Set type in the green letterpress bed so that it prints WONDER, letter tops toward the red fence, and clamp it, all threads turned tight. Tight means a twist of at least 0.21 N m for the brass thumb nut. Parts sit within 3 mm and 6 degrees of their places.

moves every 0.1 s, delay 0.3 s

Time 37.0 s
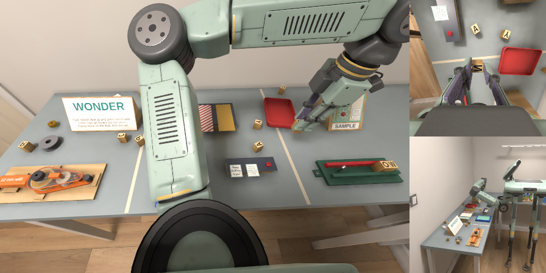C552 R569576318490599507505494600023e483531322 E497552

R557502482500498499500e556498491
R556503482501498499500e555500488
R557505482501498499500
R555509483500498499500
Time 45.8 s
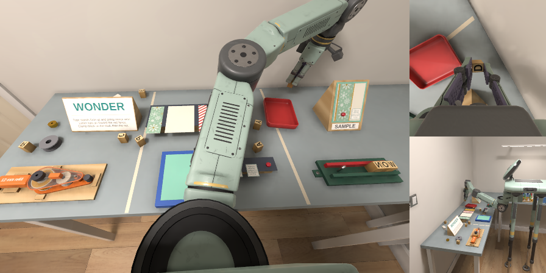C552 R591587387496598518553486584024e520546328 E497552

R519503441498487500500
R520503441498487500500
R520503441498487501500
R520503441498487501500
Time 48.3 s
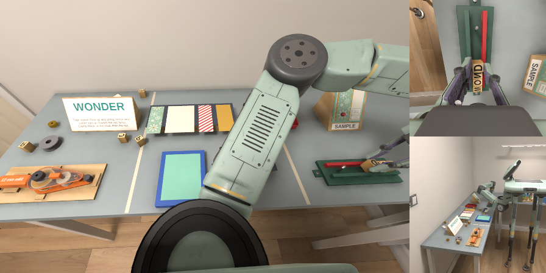C552 R620597299487599509498491600024e541540317 E497552

R501505500
R501504500
R502503500
R502502500
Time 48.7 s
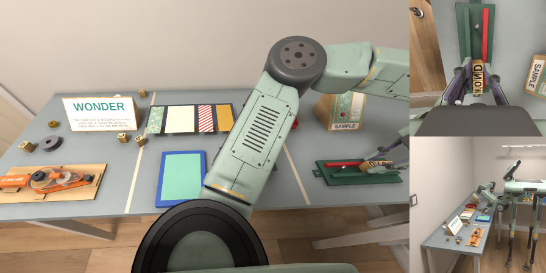C552 R620599299487599509498491600023e541541317 E497552

hold
R500501501500500500510
R500501501500500500508
hold
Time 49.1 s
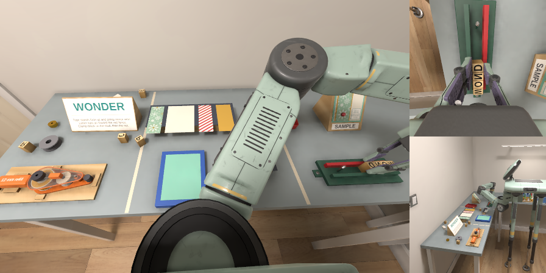C552 R621600299487599509498491600023e542542317 E497552

hold
hold
hold
R499487500
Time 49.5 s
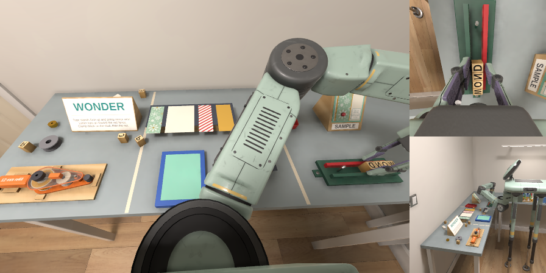C552 R621600299486599509498491600032e542542317 E497552

R496473501500501500508
R483465508500504500500
R469466515500507500500
R456477521499509500500
R448491524499510501500
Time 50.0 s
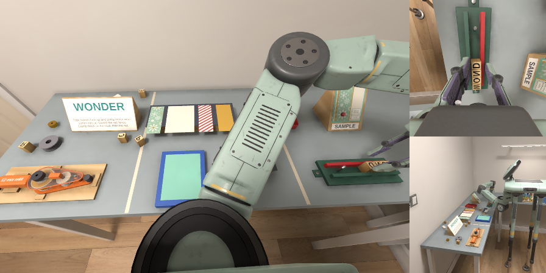C552 R619592300487599509500491600034e541539316 E497552

R445499526499510501500
R444500527499511501500
R444500527499512501500
R445500526499512501500
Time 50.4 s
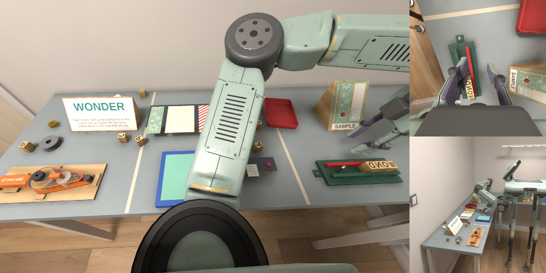C552 R600584309488599510513491599040e523534322 E497552

R444501526499512501500
R444501526499513501500
R444501526499514501500
R446500526499514501500
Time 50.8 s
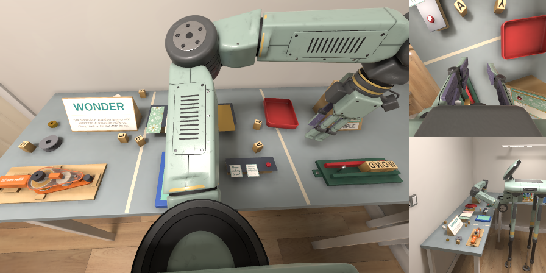C552 R576584321490599511530492595040e497536326 E497552

R445500527499514501500e447509484
R444501527499514501500e448505478
R446500525499514501500e453505476
R446500525499514501500e456501472
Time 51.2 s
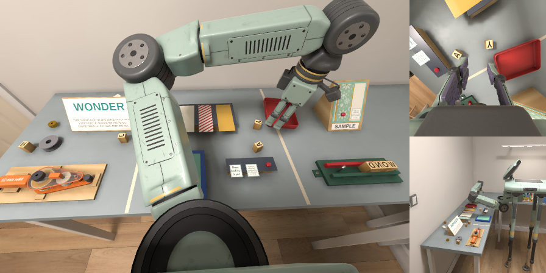C552 R552584333492599512550494587040e471542324 E497552

R445500526500514501500e460504472
R445500526500514501500e464499469
R445500527500515501500e469501471
R444500526500515502500
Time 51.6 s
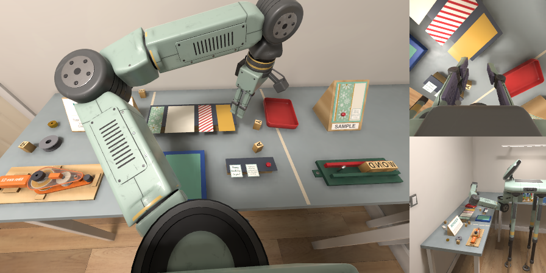C552 R528584344494599512567495574040e450544314 E497552

R445501526499514501500e478502475
R446500526499513501500e482498476
R446499525500513501500
R446500525500513501500
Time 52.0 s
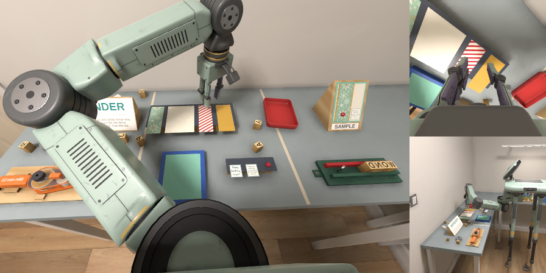C552 R504585356496599512581496558040e435547302 E497552

R445501527500513502500
R445500526500513502500
R445500526500512501500
R447500526501511501500
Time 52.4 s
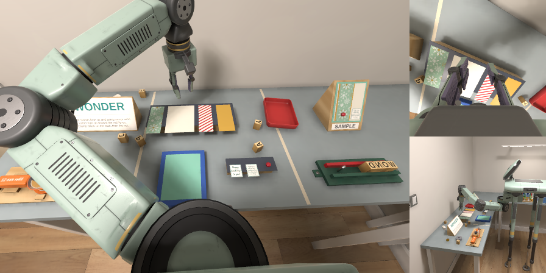C552 R480584368498599512591497541040e428549293 E497552

R447500526501511502500
R447502526500510502500
R451507524500509501500
R457513522501507501500
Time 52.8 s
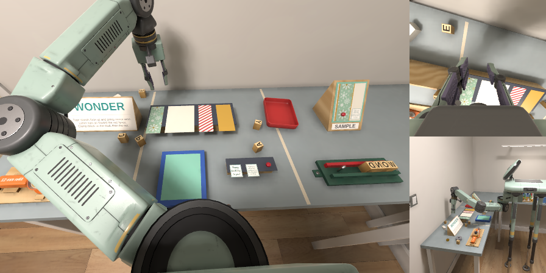C552 R456584379499599512597498524040e426552292 E497552

R475518514501504502500
R490520507501503501500
R499513502
R500505501500500501500
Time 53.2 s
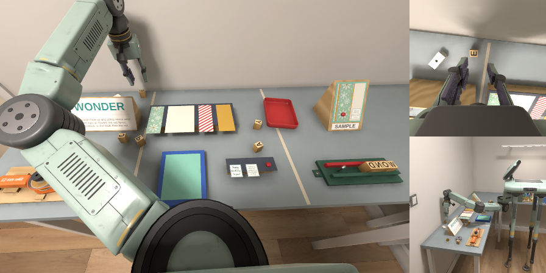C552 R436588389500599512599499513040e427554295 E497552

hold
hold
R500506504
R499513507
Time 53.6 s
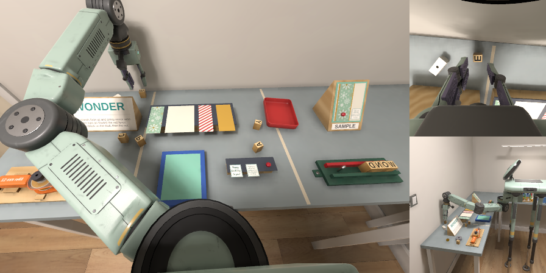C552 R434593390499599512599500511040e427557296 E497552

R499519507
R500520504500501500500
R500518502
R500512500
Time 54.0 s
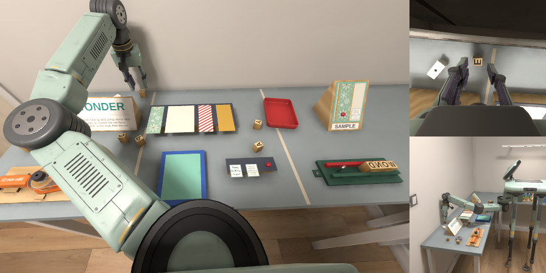C552 R434596392499599512599500511040e428558297 E497552

R500506500
hold
hold
R500500500500500500481
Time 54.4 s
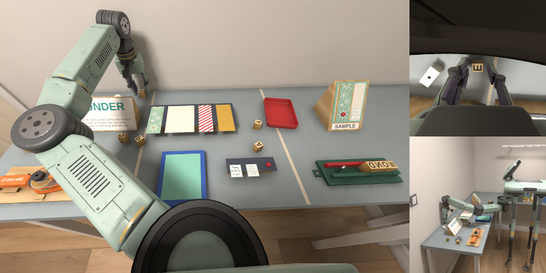C552 R434603392499599512600500510040e427562297 E497552

hold
hold
hold
hold
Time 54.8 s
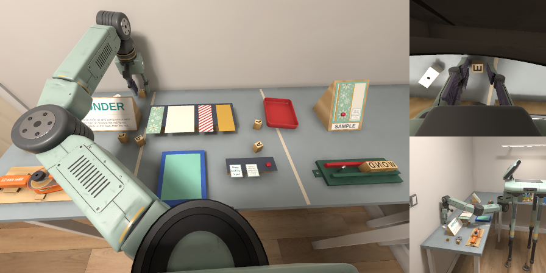C552 R434603392499599512599500510035e427562297 E497552

hold
R500500500500500500496
hold
hold
hold
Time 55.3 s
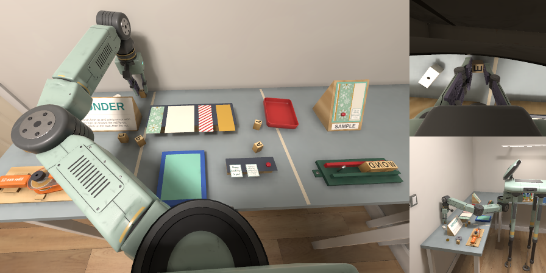C552 R434603392499599512599500510023e427562297 E497552

hold
R501486500500499500500
R503471499500498500500
R512458494500496500500
R522453488500493500500
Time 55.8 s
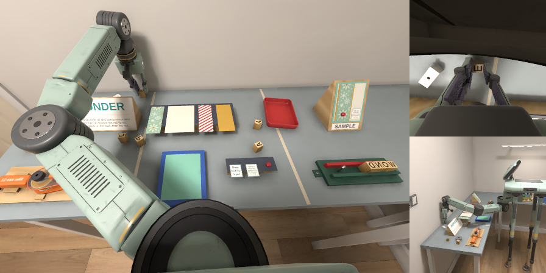C552 R434603392499599512599500510023e427562297 E497552

R536460482500491500500
R546473477500491500500
R552487474500490500500
R555495472499489499500
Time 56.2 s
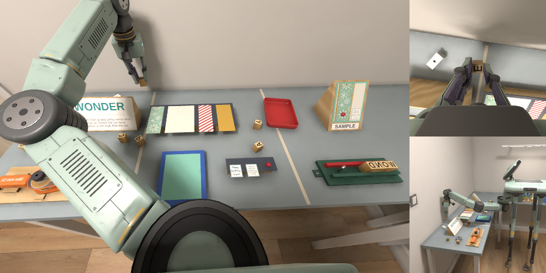C552 R441584389497599512598500519023e429553297 E497552

R556499472499488499500
R555500472499487499500
R557501472499487499500
R557501472499487499500
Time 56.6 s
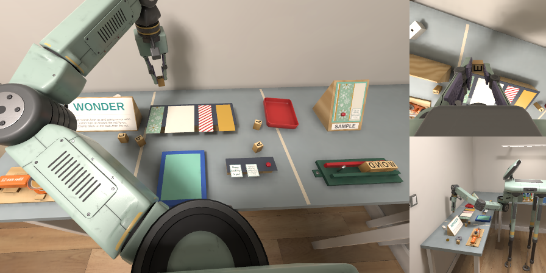C552 R464579377495599512594501534023e428548293 E497552

R555500473499487499500
R557500472500486499500
R557500471500485499500
R556501472499485499500
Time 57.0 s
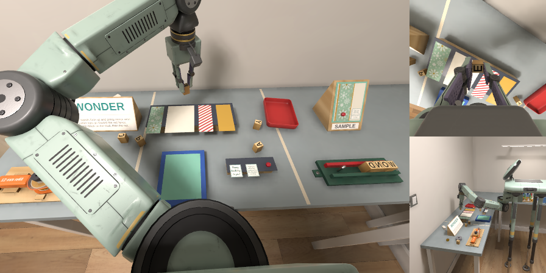C552 R488579365493599511586501551023e431544295 E497552

R556501473499486499500
R556501473500486499500e529488520
R556500471500485499500e533498527
R556500472499485499500e537496526
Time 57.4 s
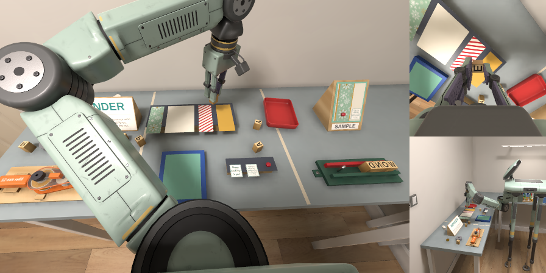C552 R512579352491599509572500569023e440536301 E497552

R556501472499486499500e541500528
R555500473500486500500e544499525
R555500473500486499500e547497521
R556500472500486499500e550500520
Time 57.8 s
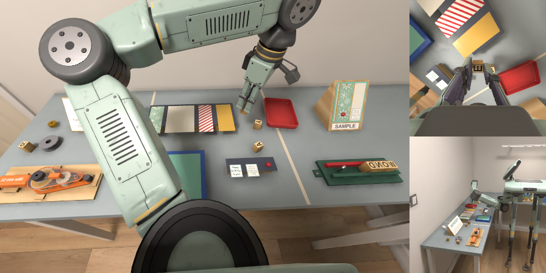C552 R536579340489599507555500583023e454532311 E497552

R555500472500486499500e552499516
R556500473500486499500e556504515
R556500473500487499500e557504510
R556501472500488500500e557498503
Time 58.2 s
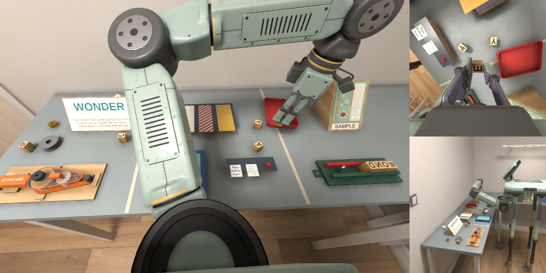C552 R560579327488599505537500593023e475532320 E497552

R556500472500488500500e557494496
R555500473500489499500e557506498
R555502473500489498500e557511496
R553507474501490499500e553507490
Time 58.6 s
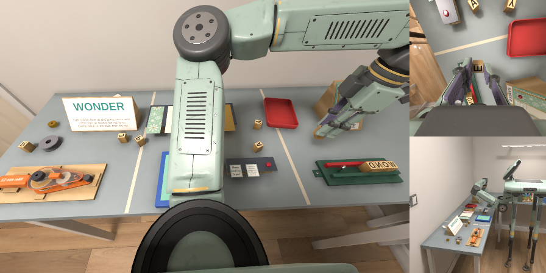C552 R585579315487599502518500598023e501532324 E497552

R544520478501492499500
R533533484500493499500
R517534493
R505527499500498499500
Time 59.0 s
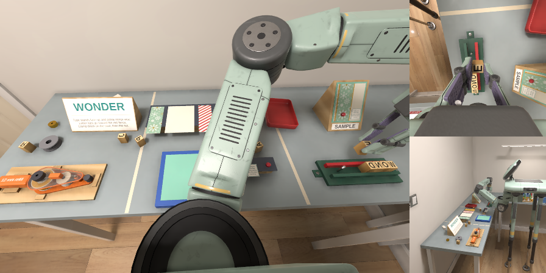C552 R608582302487599500503500600023e526535321 E497552

R500514501
R499504501
hold
hold
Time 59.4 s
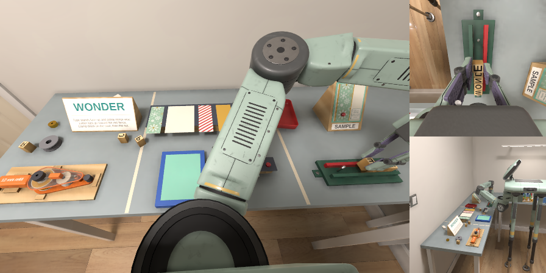C552 R615594299487599500497500600023e535540320 E497552

hold
R500502501
R501504501
R501505500500501500500
R501505500
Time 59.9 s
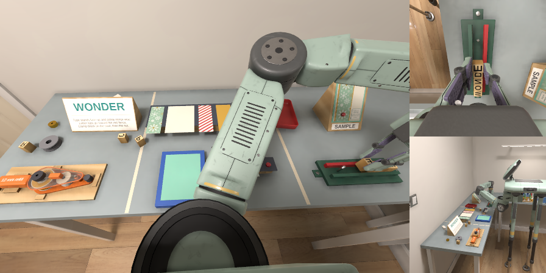C552 R614595299488599500497500600023e534541320 E497552

R501505500
R501506500
R500505500
R500505500
